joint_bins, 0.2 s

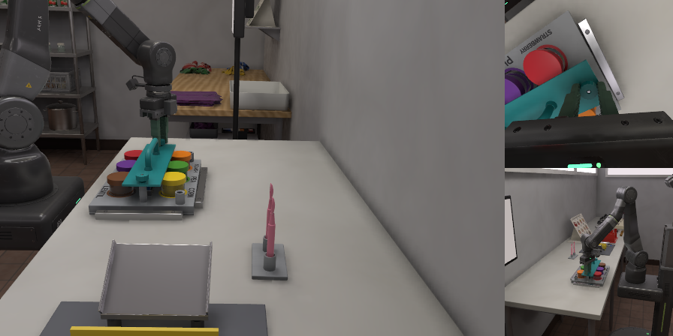R joints -38 22 111 0 47 -119, 371 160 946, 0 0 -100, 40 92 0, 26. Torso joints 453. Base. Camera 558 -971 1268, 6 94 -33, 100 -5 4

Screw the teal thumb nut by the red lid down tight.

128 128 128 128 128 211 52 128 128 128 128
